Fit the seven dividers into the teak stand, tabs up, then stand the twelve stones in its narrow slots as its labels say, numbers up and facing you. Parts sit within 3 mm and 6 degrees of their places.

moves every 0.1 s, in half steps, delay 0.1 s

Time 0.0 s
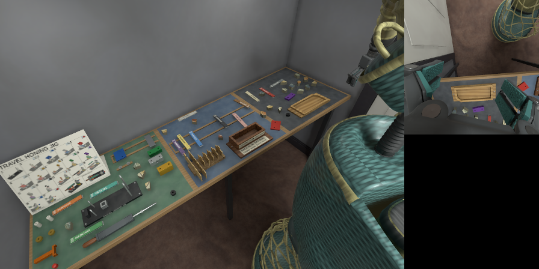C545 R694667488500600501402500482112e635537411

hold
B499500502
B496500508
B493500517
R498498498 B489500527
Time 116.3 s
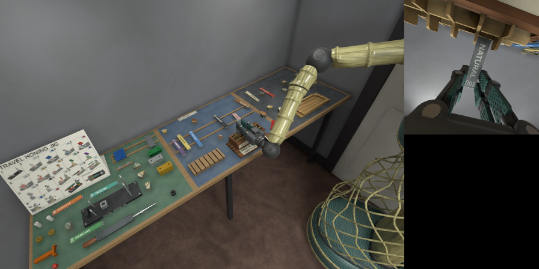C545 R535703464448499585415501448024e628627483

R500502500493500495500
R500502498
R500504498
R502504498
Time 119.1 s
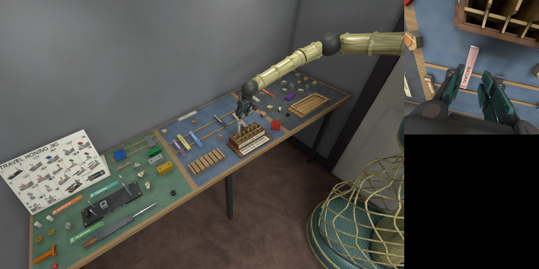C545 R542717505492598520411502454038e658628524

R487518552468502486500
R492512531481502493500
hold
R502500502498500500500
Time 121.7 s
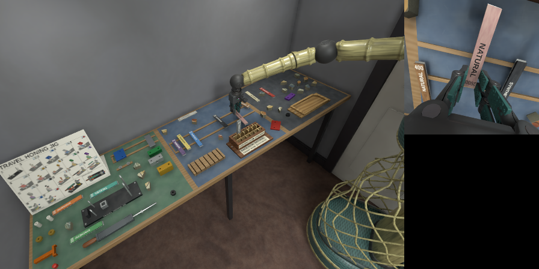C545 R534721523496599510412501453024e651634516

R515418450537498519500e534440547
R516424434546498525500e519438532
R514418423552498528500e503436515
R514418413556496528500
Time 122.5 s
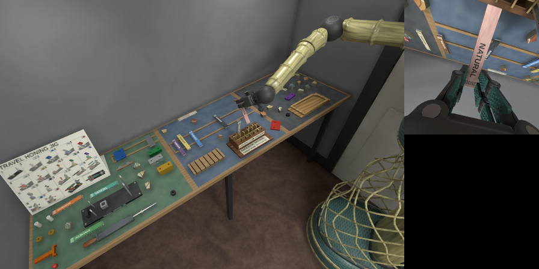C545 R540686492459560569414501449024e653607522

R511466384554498530500e423502409
R508486396550498529500
R506504422546500527500
R502516456542502524500
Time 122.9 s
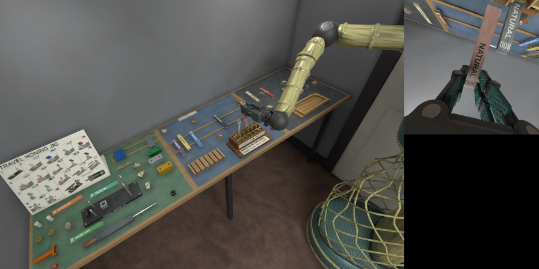C545 R543680470448520583415501447024e638607505

R499528482535502520500
R499530496523500516500
R500532498513500508500
R502524498506500503500
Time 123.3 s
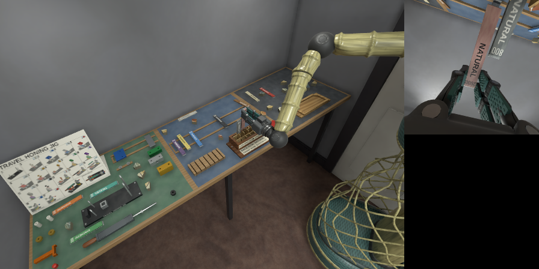C545 R542686466448493585415500448024e630613492

hold
R502502500
hold
hold
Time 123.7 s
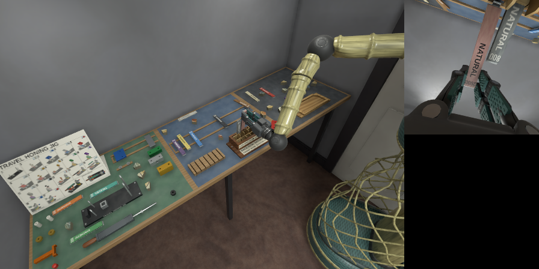C545 R543688466448492585415500448024e629616490

R500502500
R500506498
R500508498
R500508500
R502508500
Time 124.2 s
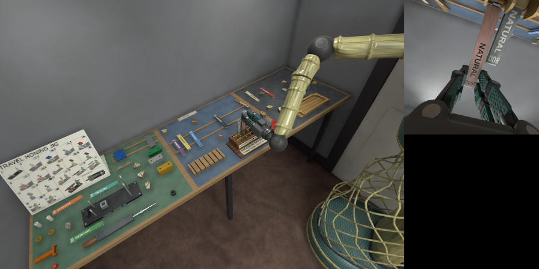C545 R543689466448492585415501448024e629617489

R502508498
R500508498
R500508498
R500508498
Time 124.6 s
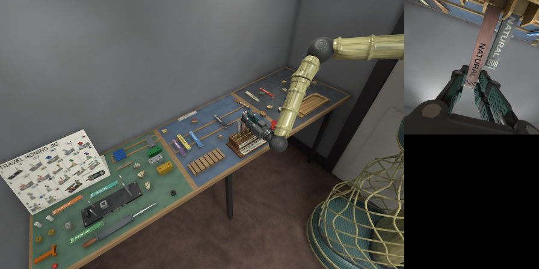C545 R543691466448492585415501448024e629618489

R500508498
R500510500
R500510502
R497508504498500498500
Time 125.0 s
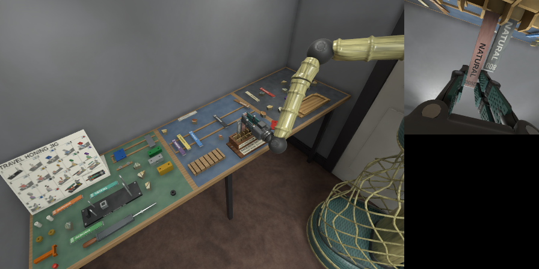C545 R543693466448492585415501448024e629620488

R497508504
R500510502498498500500
R500510502e505512505
R498508502498500500500
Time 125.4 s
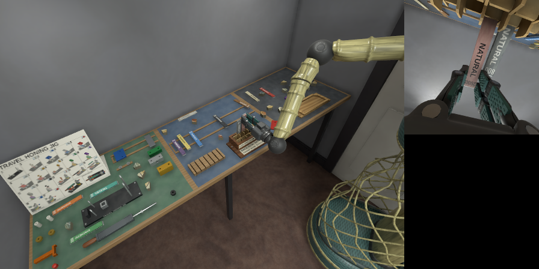C545 R543696467448493585415501448024e629621488

R500508502
R500510502
R500510502498500498500
R499510504
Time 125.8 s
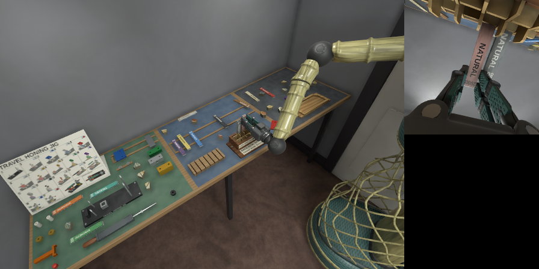C545 R542698467448494585415500448024e630623489

R500510502
R500510502498500500500
R498510502
R498510502
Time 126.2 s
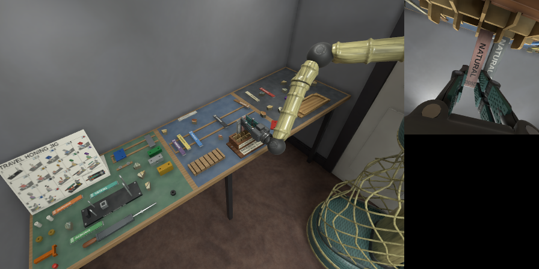C545 R542700467448496585415501448024e630624489

R500508500
R500506502500500500500
hold
R500500500
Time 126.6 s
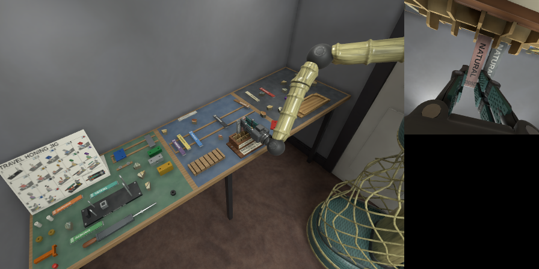C545 R542702468448497585415501448024e630625488

R500498500500500500500
hold
R500500500498500498500
R498502502494500497500
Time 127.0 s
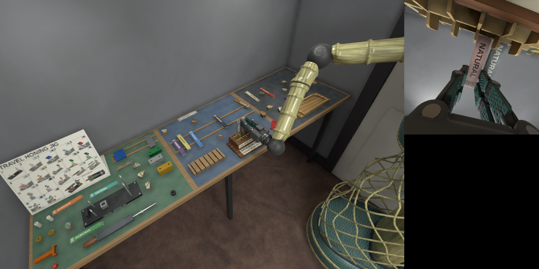C545 R542702468448498585415501448024e630625489

R498502502491500496500
R500502502492500497500
R502504500496500497500
hold
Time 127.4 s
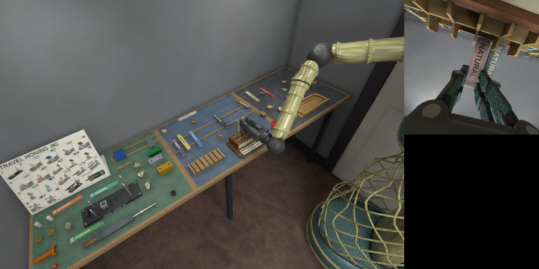C545 R541703469448503585415500448024e631625490

R501504496
hold
hold
hold
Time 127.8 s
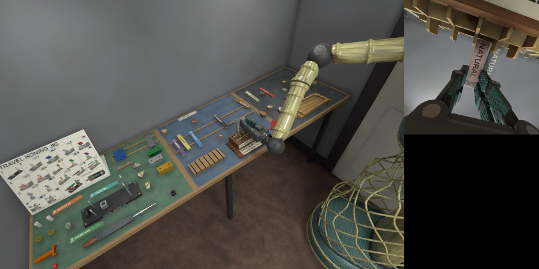C545 R541703468448503585415500448024e631625490

R500500498498500498514
hold
hold
hold
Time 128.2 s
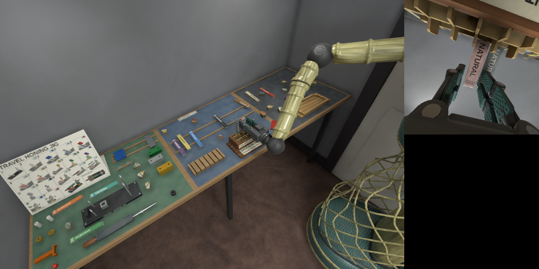C545 R542704468448504585415501448038e631625490

R502500498
R505500495
R511498486
R521496475498502500500
R536488490492514497500
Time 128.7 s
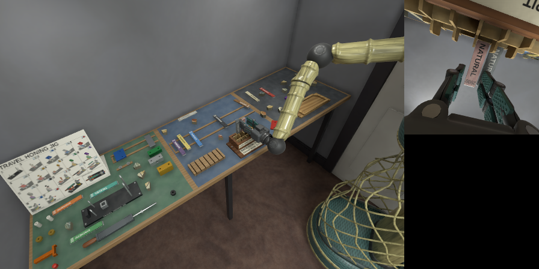C545 R543704467448504585415501448038e631625490

R552476528483534493500e522508536
R559470555475546490500e517478540
R560472564473548491500e504438525
R554470561475548493500e497420516
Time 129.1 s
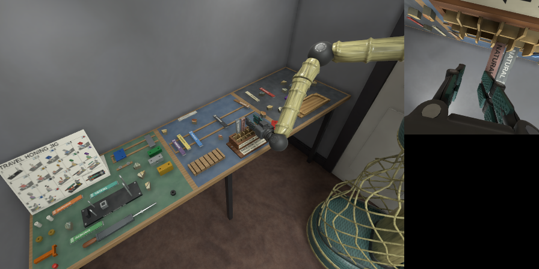C545 R553700471467516593406501466038e634624495

R552476562472554495500e504438521
R548484570470560499500e518458534
R541492578469562503500e519462532
R535500579469562505500e514458525
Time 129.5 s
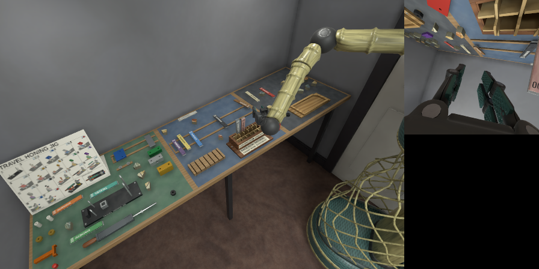C545 R564695484503536593400500503038e635610501

R528508572468562508500e512458523
R520508571472562511500
R515514574473562513500
R515520576474562518500
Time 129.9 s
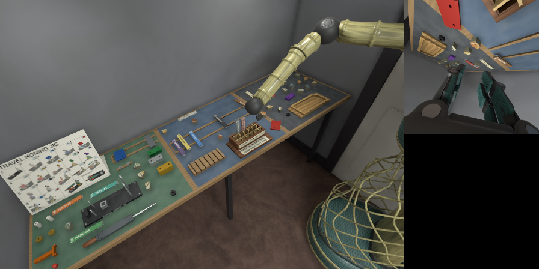C545 R570696500539556573412500547038e639604507

R511520575478560520500
R507522572482560523500e508450512
R503522572485560526500e508448512
R497516571489560528500
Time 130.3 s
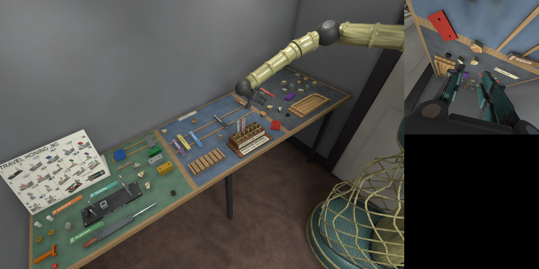C545 R572701516557573539442501581038e645605514

R505530572489560527500
R506528580491560529500
R505528576495560530500
R501524571501560529500
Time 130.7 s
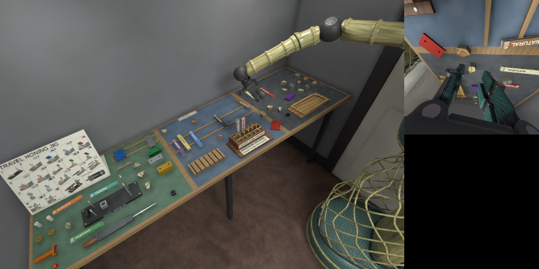C545 R572706532551586508484501599038e653608523

R501524571505560529500
R503526576507560530500
R504528580509560528500
R504528578512560524500
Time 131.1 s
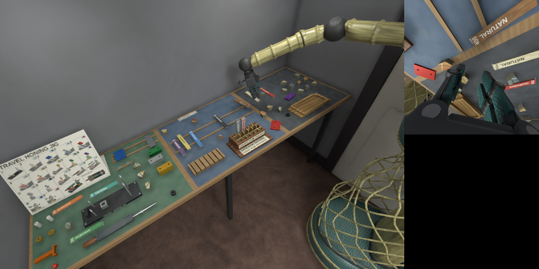C545 R572711548531595491530500596038e664612532

R503528576516560523500
R503528574518560522500
R504526570519558520500
R502522565518552515500
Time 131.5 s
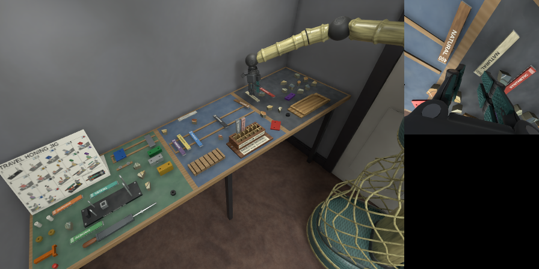C545 R573718565510599492569499573038e674614539

R503518549514538511500
R501512531511524506500
R500504512508512503500
hold
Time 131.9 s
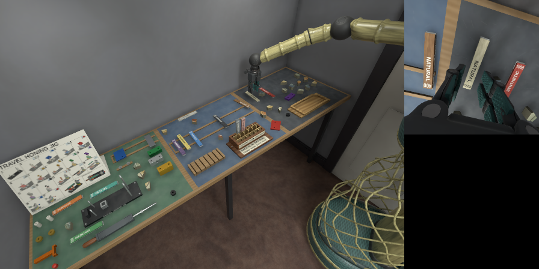C545 R574722576501600500587499548038e677615541

hold
R500500500
R500502498500500500495
R506510487
